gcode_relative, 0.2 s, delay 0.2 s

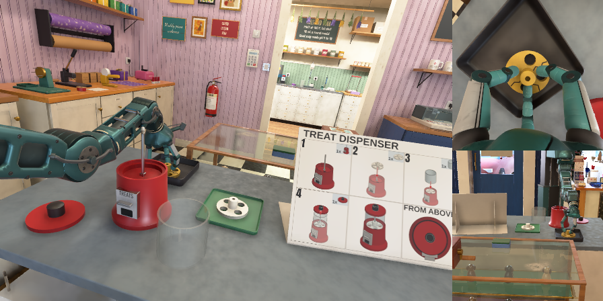R 670 -346 37, 9 -26 -96, -98 17 -14, 36, tips 0 -26 151, 23 13 152, -23 13 152. Base. Camera -132 -304 410, 89 -28 -35, -26 -96 12

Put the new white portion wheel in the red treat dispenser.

G91 G1 X-2.5 Y-1.2 Z27.2 A0.0 B0.0 C0.0 S41.3
